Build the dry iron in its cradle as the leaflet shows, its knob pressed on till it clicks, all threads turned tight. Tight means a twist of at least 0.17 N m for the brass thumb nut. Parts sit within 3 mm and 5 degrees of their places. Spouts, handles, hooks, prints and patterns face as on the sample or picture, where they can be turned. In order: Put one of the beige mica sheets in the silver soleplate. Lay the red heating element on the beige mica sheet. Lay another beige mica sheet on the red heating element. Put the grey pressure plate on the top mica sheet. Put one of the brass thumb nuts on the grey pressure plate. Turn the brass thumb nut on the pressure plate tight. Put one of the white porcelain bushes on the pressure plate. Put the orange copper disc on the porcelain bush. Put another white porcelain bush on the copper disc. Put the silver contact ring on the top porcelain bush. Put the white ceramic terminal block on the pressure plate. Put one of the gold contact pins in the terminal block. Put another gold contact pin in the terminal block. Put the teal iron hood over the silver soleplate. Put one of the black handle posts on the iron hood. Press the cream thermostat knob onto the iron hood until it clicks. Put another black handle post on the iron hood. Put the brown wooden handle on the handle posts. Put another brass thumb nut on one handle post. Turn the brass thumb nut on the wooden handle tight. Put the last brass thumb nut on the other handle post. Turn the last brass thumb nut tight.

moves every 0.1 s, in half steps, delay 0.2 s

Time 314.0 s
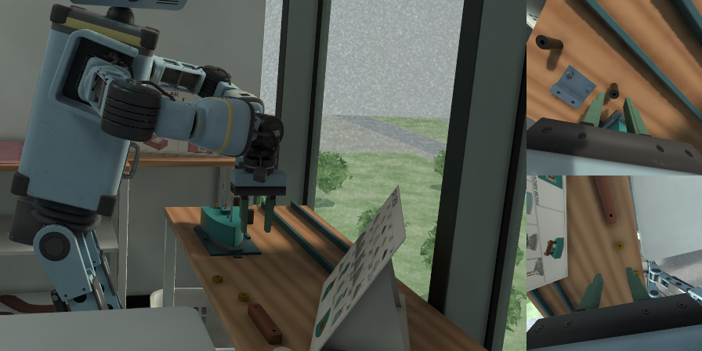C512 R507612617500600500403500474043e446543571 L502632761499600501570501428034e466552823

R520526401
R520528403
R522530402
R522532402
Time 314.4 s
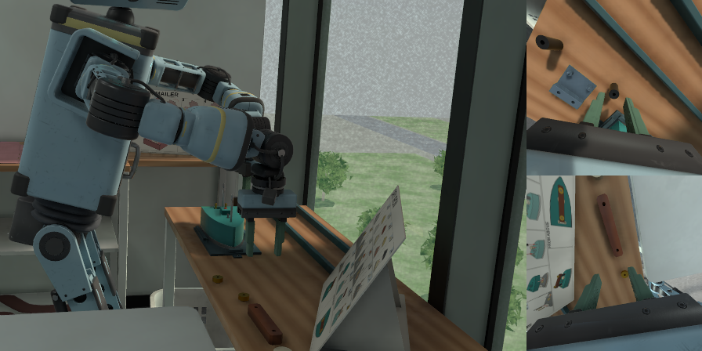C512 R512617595499600500403500474048e441542569 L502632761499600501570501428034e466552823

R520534403e521506507
R521536405
R523536404
R518546410
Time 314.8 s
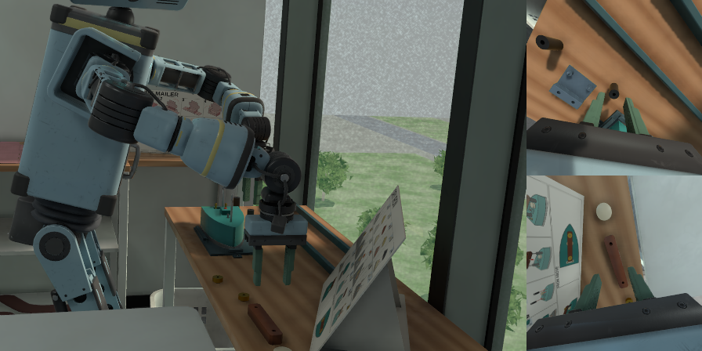C512 R516625574499600500403499474048e443544570 L502632761499600501570501428034e466552823

R516548418
R513544442
R508536469
R505522488
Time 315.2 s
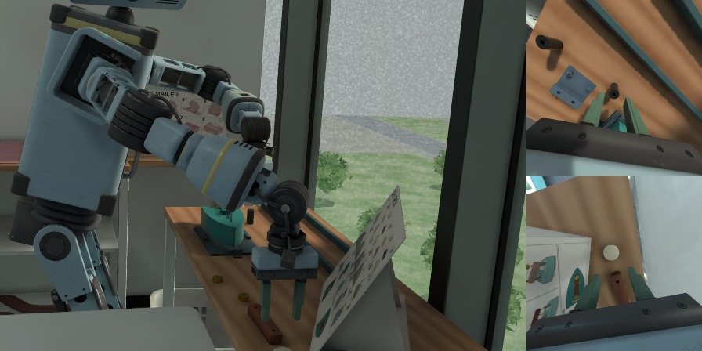C512 R520634554499600500403499474048e452549574 L502632760499600501570501428034e466552823

R501506498
hold
hold
L500524500
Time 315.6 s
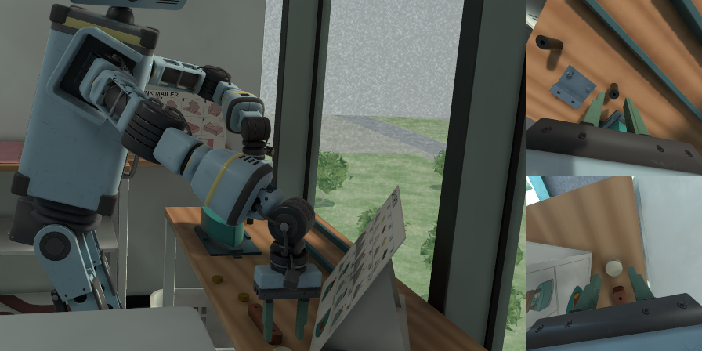C512 R521639549499600500403500474048e456553577 L502632761499600501570501428034e466552823

L499546502
L498548501
R500500500 L502536499
L499520498
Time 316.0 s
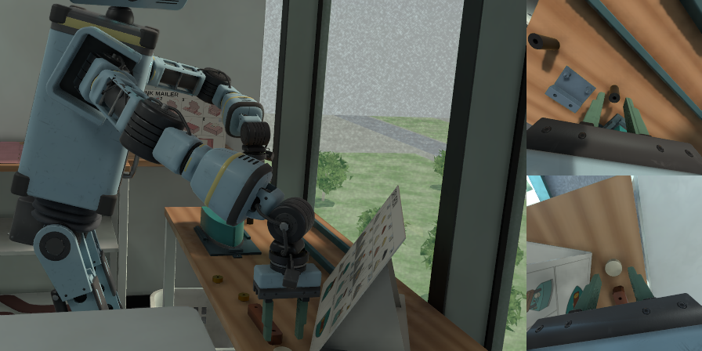C512 R521639549499600500403499474048e456553577 L502637761499600501570502428034e466555822

L500506500
hold
L500500500500498500477
L500500500
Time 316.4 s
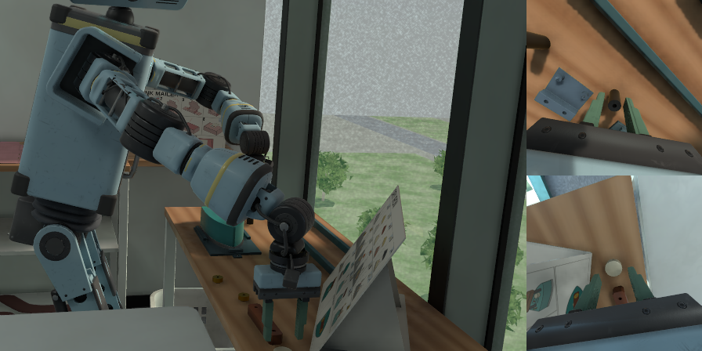C512 R521639549500600500403500474048e456553577 L502642761499600501570501428034e466558821

hold
hold
hold
hold
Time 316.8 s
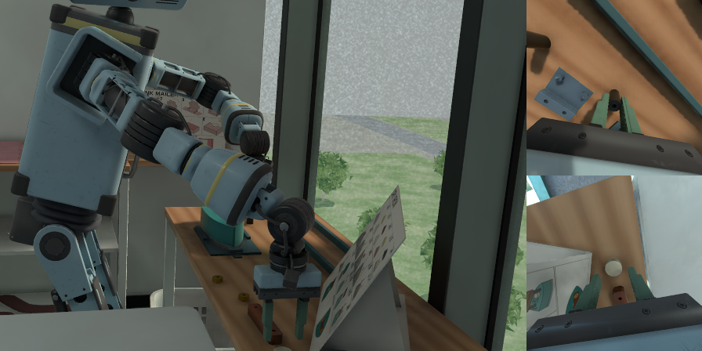C512 R521639549499600500403499474048e456553577 L502642761499600501570501429020e466558821

L499472498
L499444496
L495422489e505456509
L486412481e509452504
L481408468e512454497
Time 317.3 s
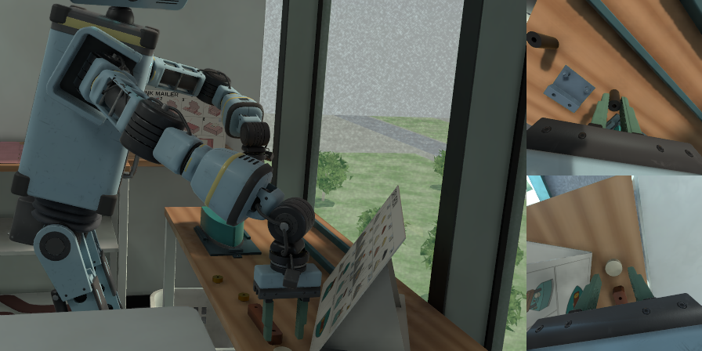C512 R521639549500600500403500474048e456553577 L502634760500600501570501429020e466555822

L475414457
L469422449
L465430441
L461440434
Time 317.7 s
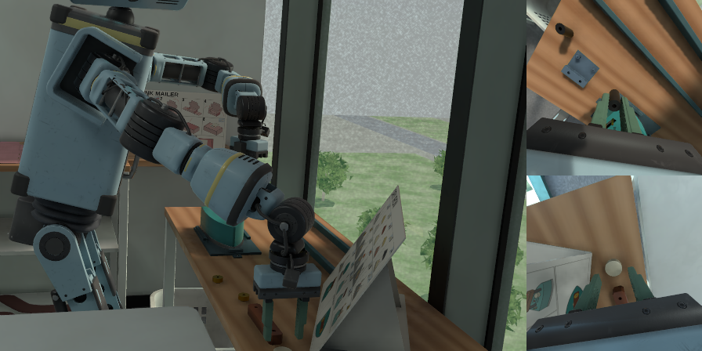C512 R521639549500600500403500474048e456553577 L498615752500600501571501429020e468545822

L457450427
L454466424
L457482427e529488440
L472506452
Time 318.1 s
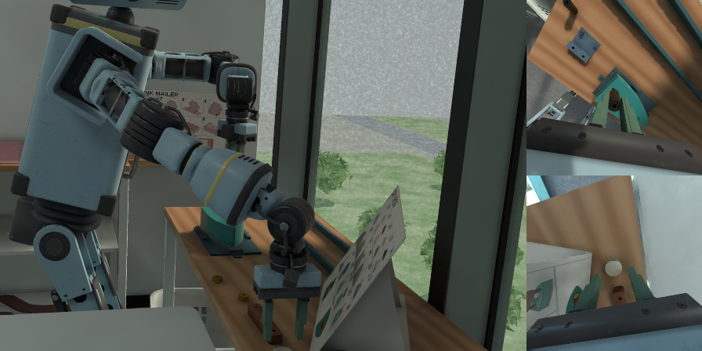C512 R521639549499600500403499474048e456553577 L489602737500600501571501429020e474539813

L488524479
L496522495
hold
L500500500
